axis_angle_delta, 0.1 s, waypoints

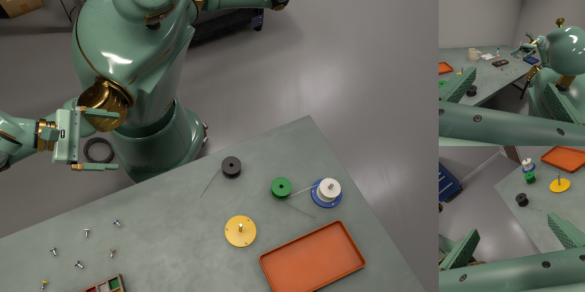R 284 -332 236, 70 52 -49, 48 -85 -23, 110. L 399 130 334, -12 -99 -7, -99 11 4, 110. Camera 690 -535 908, -24 39 -89, 89 45 -4

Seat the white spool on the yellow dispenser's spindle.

right position: 0.1 0.0 1.7; rotation: 0.34 0.93 -0.16 0.6
left position: 0.3 0.0 1.7; rotation: 0.12 0.96 0.26 0.7
